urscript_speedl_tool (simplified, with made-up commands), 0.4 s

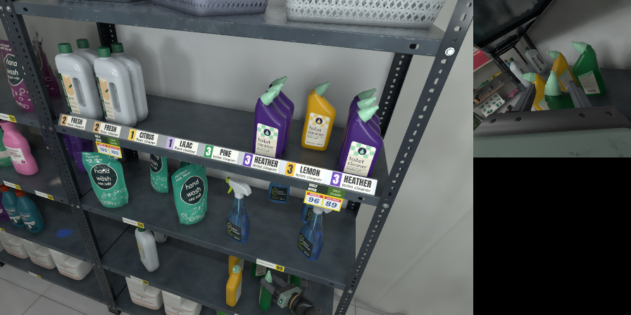R 167 1047 718, -64 12 76, 72 42 55, 62. Base. Camera 1240, 2 54 84, 100 -3 0

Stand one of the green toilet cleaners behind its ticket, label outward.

speedl(in_tool([-0.011, 0.001, 0.032, 0.00, 0.00, 0.00]), a=5)
rq_move(112)
set_base([0.000, 0.000, 0.000])
